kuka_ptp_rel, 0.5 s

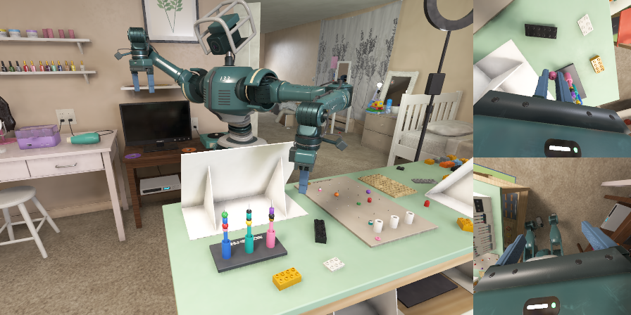R joints 138 43 -108 107 -53 96 -120, 377 -177 404, 0 0 -100, 0 -100 0, 110. L joints 77 93 -80 88 91 -87 -75, 352 581 175, 0 -1 -100, 94 34 0, 15. Torso joints 400. Base. Camera 959 866 504, -70 -62 -35, -66 75 -1

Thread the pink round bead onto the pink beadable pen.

L: PTP_REL {A1 2.00, A2 -14.26, A3 4.08, A4 -9.09, A5 -3.52, A6 -5.64, A7 -21.49}
L: GRIP(0.2)
